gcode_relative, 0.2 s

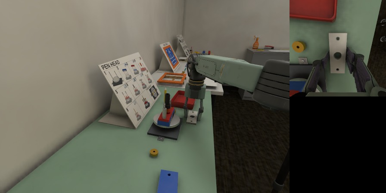R 606 -136 818, 0 0 -100, -97 25 0, 48. Camera 761 541 1186, 9 -92 -38, -100 -9 -2

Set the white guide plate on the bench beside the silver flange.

G91 G1 X0.0 Y0.0 Z0.0 A0.0 B0.0 C0.0 S56.4
